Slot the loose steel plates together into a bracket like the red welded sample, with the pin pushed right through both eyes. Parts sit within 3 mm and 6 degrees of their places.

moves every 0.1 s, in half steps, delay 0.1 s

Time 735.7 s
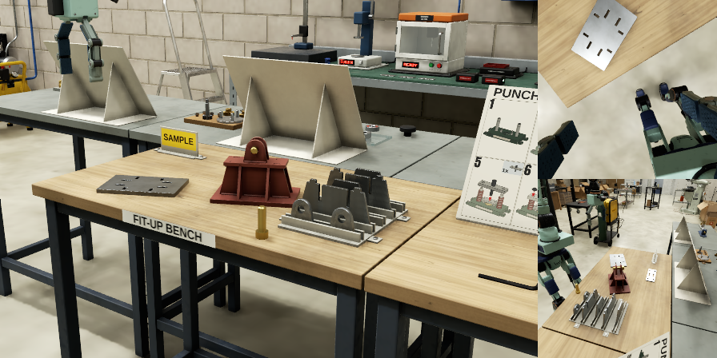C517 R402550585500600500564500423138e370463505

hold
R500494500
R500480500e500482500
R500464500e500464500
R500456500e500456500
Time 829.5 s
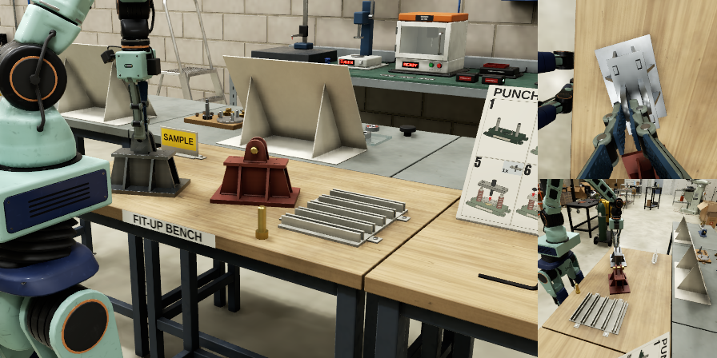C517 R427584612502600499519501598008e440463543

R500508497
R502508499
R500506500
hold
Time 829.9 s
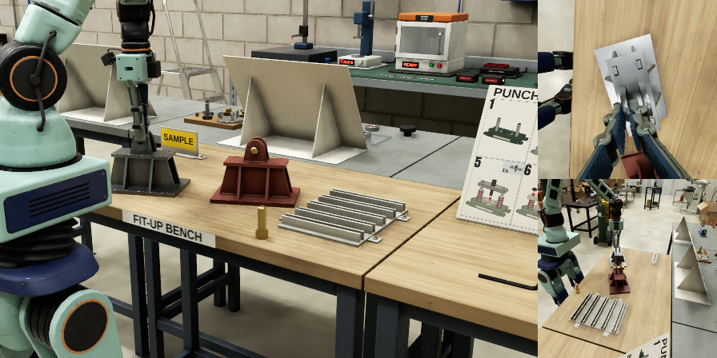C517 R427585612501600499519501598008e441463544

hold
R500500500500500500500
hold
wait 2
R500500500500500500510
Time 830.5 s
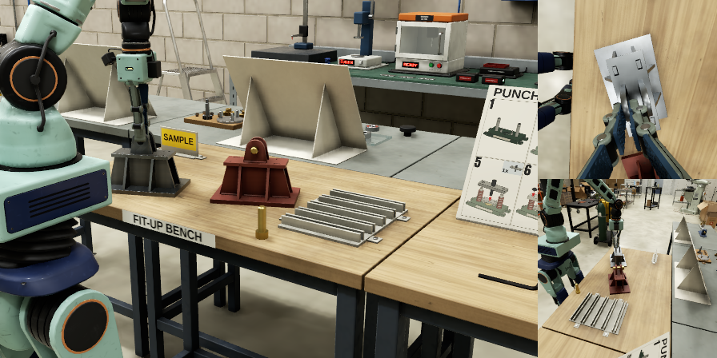C517 R427585612501600499519501598008e441463543

hold
hold
hold
R500498500
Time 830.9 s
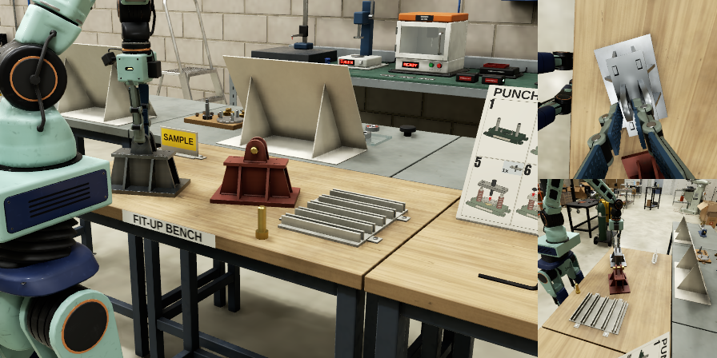C517 R427585612501600499519501598018e441463543

R500492500
R500482500
R500472500
R500470500499500498500
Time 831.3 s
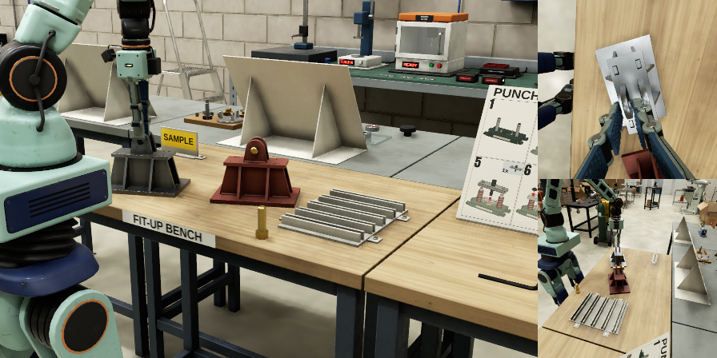C517 R427581612501600499519501598018e439462541

R500482500
R500496500500500500500
hold
hold
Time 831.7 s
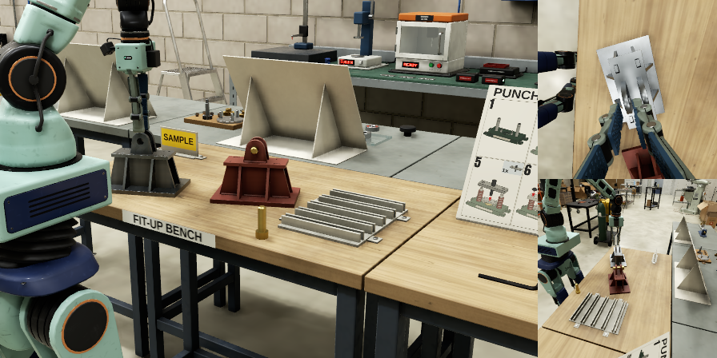C517 R427579612502600499519501598018e438461540

R505484494501502502518
R515468483501504504500
R533468461503510510500
R553476444505518516500
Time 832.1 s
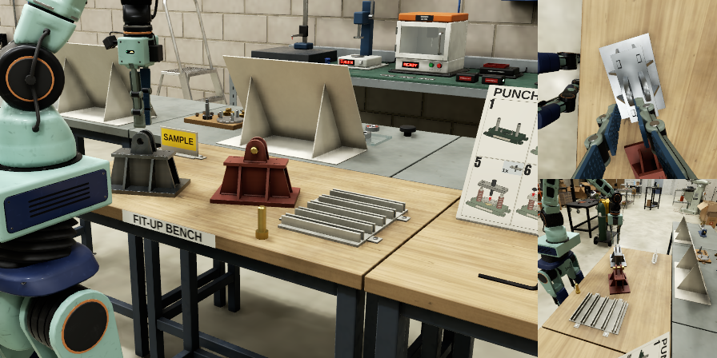C517 R431574608498600500523500597035e437458533

R563488431506522521500
R565498424506522521500
R567506423507522522500
R567512423509522521500e528510428
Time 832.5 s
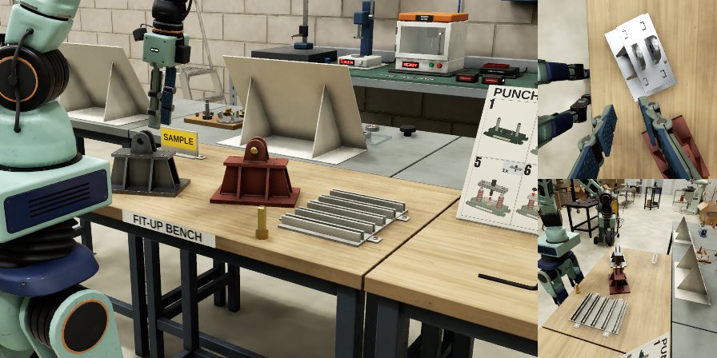C517 R445573592483598507538500592036e437456516

R568516425507522519500e535516427
R566516426509522518500
R566518426509522518500
R565520424511522517500
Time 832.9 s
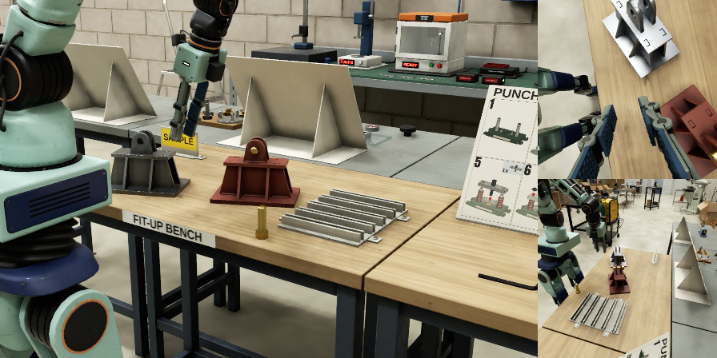C517 R460577576471594519553500585036e445461500

R568520425511522517500
R568520425512522516500
R565522427512522516500
R565522427512522516500
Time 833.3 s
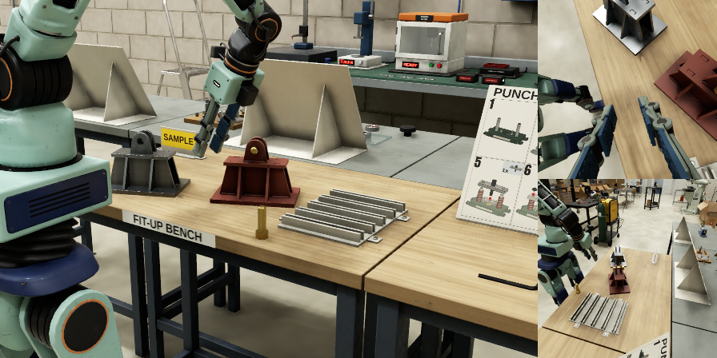C517 R475581559463587534567500574036e452470483

R566524429514522515500
R565526427515522513500
R565528427515522513500
R565530430514522512500
